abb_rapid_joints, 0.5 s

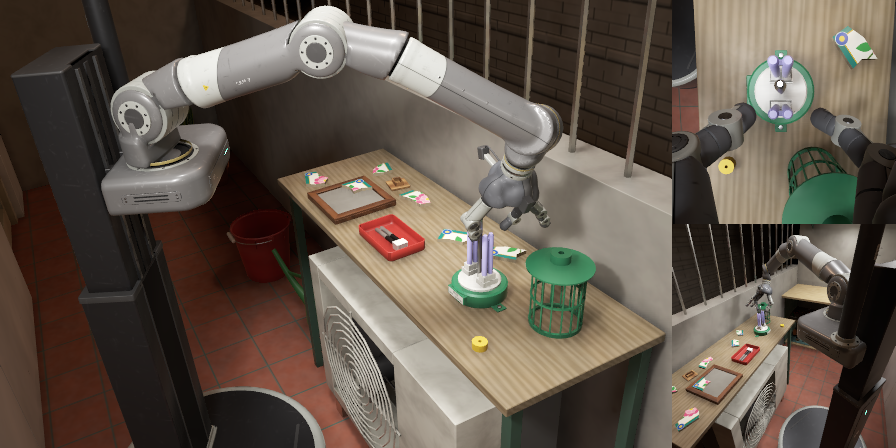R joints 13 67 5 54 -11 88 -67, 727 -35 186, -18 36 -92, 90 43 -1, 52, tips 0 -39 176, 30 114 165, 0 36 178, -30 114 166. Torso joints 906. Base. Camera 517 -1191 883, -8 86 -50, 99 4 -10
MoveAbsJ [12.9,66.7,4.9,54.5,-10.9,87.9,-67.5], vmax, fine, tool0;
g_MoveTo 52.1;
Set_thumb [0.0,-39.1,175.7];
Set_index [30.3,114.2,165.3];
Set_middle [0.0,36.3,177.7];
Set_ring [-30.3,113.9,165.6];
Set_torso [906.0];
Set_base [0.0,0.0,0.0];

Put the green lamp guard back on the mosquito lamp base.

MoveAbsJ [7.8,58.1,-4.5,62.0,-1.5,75.4,-30.1], vmax, fine, tool0;
g_MoveTo 56.1;
Set_thumb [0.0,-41.4,175.5];
Set_index [30.3,124.4,157.1];
Set_middle [0.0,37.9,177.6];
Set_ring [-30.3,123.4,157.5];
Set_base [-0.2,0.0,0.0];
